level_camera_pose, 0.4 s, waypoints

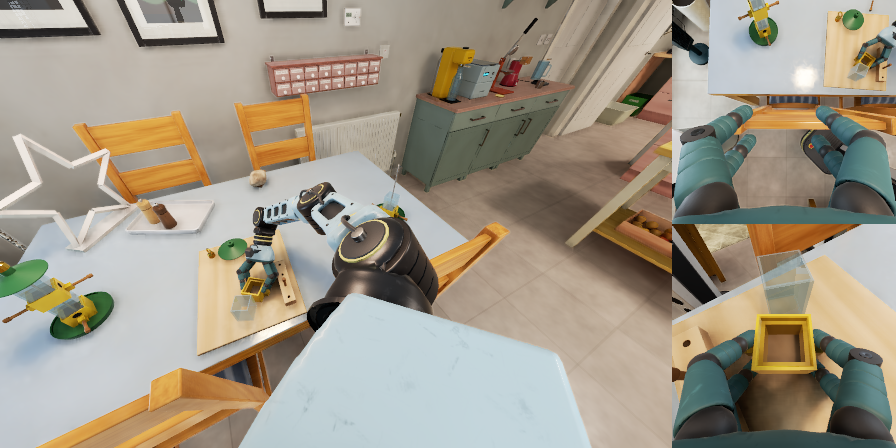R -255 647 378, -13 67 -73, -99 0 17, 51, tips 19 -33 130, 19 34 131, -19 33 131, -19 -34 131. L -475 246 -49, -20 89 41, 89 0 45, 65, tips 18 41 131, 19 -40 131, -19 -40 131, -19 40 131. Base. Head -72 44. Camera 683, 0 70 72, 100 0 0
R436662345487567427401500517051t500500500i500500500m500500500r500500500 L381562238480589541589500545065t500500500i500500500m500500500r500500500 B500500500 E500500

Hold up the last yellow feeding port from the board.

R436653345488567427401500517036t500522494i500466489m500466489r500533490 L381562238479589540589501545065m500500499r500500499
